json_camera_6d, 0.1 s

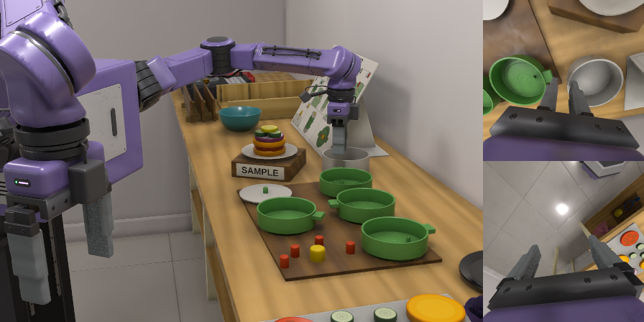R -177 108 639, 3 95 31, 40 -29 87, 94. L 247 -32 1559, 3 95 31, 32 -30 90, 25. Base. Camera 543, -3 -95 -31
{"right": {"position": [-0.177, 0.108, 0.639], "rotation": [-0.916, -0.096, 0.389, 0.399, -0.294, 0.869], "gripper": 0.094}, "left": {"position": [0.247, -0.032, 1.559], "rotation": [-0.947, -0.072, 0.314, 0.320, -0.301, 0.898], "gripper": 0.025}, "base": [0.000, 0.000, 0.000]}

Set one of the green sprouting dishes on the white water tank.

{"right": {"position": [-0.176, 0.108, 0.639], "rotation": [-0.916, -0.097, 0.389, 0.399, -0.294, 0.868], "gripper": 0.094}, "left": {"position": [0.258, -0.030, 1.503], "rotation": [-0.941, -0.077, 0.329, 0.337, -0.299, 0.893], "gripper": 0.025}, "base": [0.000, 0.000, 0.000]}
